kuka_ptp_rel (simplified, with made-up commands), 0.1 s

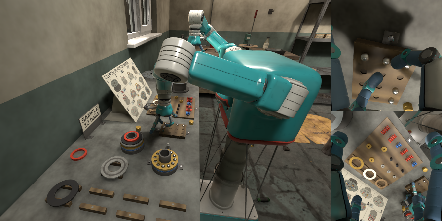R joints 91 87 -45 130 128 -106 -18, 280 -292 1152, 0 0 -100, 0 100 0, 126, tips 0 -72 123, 71 0 123, 0 71 123, -71 0 123. L joints 109 29 -111 101 -72 54 47, 405 53 886, 0 0 -100, 82 -57 0, 20, tips 0 17 111, 92 0 112, 0 -17 111, -94 0 110. Torso joints 429. Camera 318 713 1366, 11 -85 -51, -99 -13 1

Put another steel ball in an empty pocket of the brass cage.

R: PTP_REL {A1 -0.02, A2 0.05, A3 0.02, A4 0.02, A5 0.02, A6 0.01, A7 -0.03}
L: PTP_REL {A1 -0.47, A2 -0.52, A3 -0.21, A4 -0.52, A5 -0.21, A6 -0.06, A7 0.00}
L: GRIP(20.2)
